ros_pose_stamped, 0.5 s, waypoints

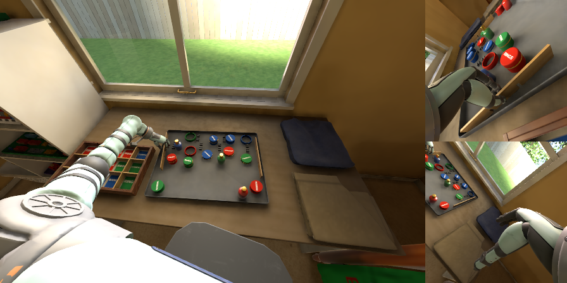R 298 -363 442, -1 0 -100, 92 39 -1, 81, tips 13 -10 103, 18 89 104, 3 90 105. L 462 445 30, 0 1 -100, -39 92 1, 3, tips 13 -31 105, 18 -46 106, 3 -46 106. Camera 102 26 665, 60 22 -77, 32 -95 -2
right_pose: {position: {x: 0.2982, y: -0.3635, z: 0.4419}, orientation: {x: -0.554, y: -0.832, z: 0.003, w: 0.002}}
right_gripper: {position: 0.0806}
right_thumb: {thumb_x: 0.0126, thumb_y: -0.0104, thumb_z: 0.1033}
right_index: {index_x: 0.0178, index_y: 0.0890, index_z: 0.1043}
right_middle: {middle_x: 0.0034, middle_y: 0.0896, middle_z: 0.1053}
left_pose: {position: {x: 0.4619, y: 0.4453, z: 0.0300}, orientation: {x: 0.198, y: -0.980, z: -0.003, w: 0.002}}
left_gripper: {position: 0.0029}
left_thumb: {thumb_x: 0.0129, thumb_y: -0.0309, thumb_z: 0.1050}
left_index: {index_x: 0.0177, index_y: -0.0465, index_z: 0.1062}
left_middle: {middle_x: 0.0033, middle_y: -0.0462, middle_z: 0.1064}

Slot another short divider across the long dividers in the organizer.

right_pose: {position: {x: 0.2981, y: -0.3635, z: 0.4419}, orientation: {x: -0.554, y: -0.832, z: 0.003, w: 0.003}}
left_pose: {position: {x: 0.4628, y: 0.4452, z: 0.0637}, orientation: {x: 0.198, y: -0.980, z: -0.003, w: 0.002}}
left_gripper: {position: 0.0000}
left_thumb: {thumb_x: 0.0144, thumb_y: -0.0470, thumb_z: 0.0992}
left_index: {index_x: 0.0168, index_y: -0.0375, index_z: 0.1018}
left_middle: {middle_x: 0.0042, middle_y: -0.0416, middle_z: 0.1032}
